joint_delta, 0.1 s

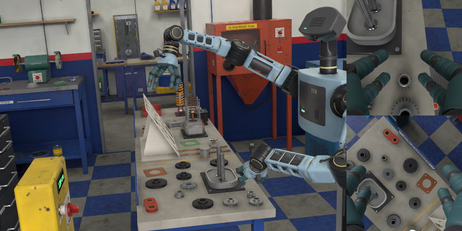R joints 126 27 -117 42 130 -86 61, 641 -241 1221, 31 28 -91, 67 -74 0, 100, tips 19 -58 131, 19 58 131, -19 58 131, -19 -58 131. L joints 48 49 -73 116 -88 47 -135, 365 -5 879, -7 -76 -64, -100 9 0, 41, tips 19 29 131, 19 -29 131, -19 -28 131, -19 29 131. Torso joints 691. Base. Camera 890 1454 1517, -16 -96 -24, -98 18 -7

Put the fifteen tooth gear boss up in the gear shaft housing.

Rt500500500i500500500m500500500r500500500 L482486489474492486477501t500500500i500500500m500499500r500500500 B500500500
